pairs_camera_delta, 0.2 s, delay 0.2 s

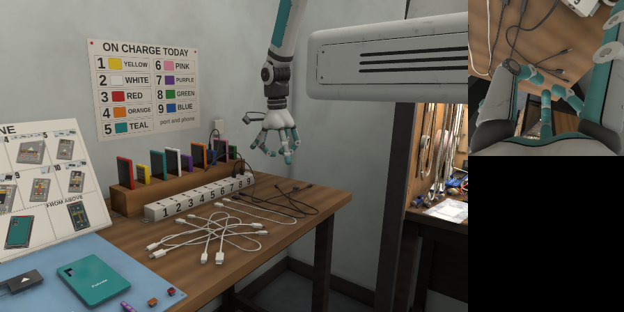R 143 -1 988, 8 96 25, 92 -17 36, 20, tips 0 -19 132, 113 -37 129, 10 14 132, -10 14 132, -112 -37 129. Base. Camera 354, -1 -97 -23

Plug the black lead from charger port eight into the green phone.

position x=+34 y=+6 z=+17 rotation rx=+0.7 ry=+26.6 rz=+7.7 grip=+1 thumb thumb_x=+0 thumb_y=+0 thumb_z=+0 index index_x=+1 index_y=+0 index_z=-1 middle middle_x=+0 middle_y=+0 middle_z=+0 ring ring_x=-1 ring_y=+1 ring_z=+1 little little_x=-1 little_y=+0 little_z=+0 | base forward=+0 left=+0 turn_left=+0.0
